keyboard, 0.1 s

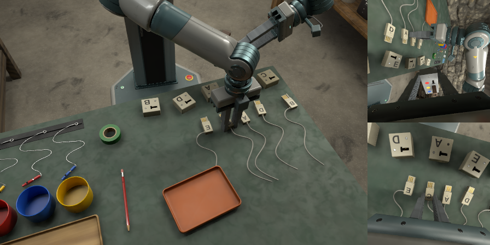R 136 757 546, 0 100 0, 92 0 39, 24. L 166 609 712, -83 43 -35, -28 -87 -42, 54. Camera 770, 0 81 59, 100 1 0

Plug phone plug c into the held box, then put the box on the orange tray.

R> r6 x24 L> x10
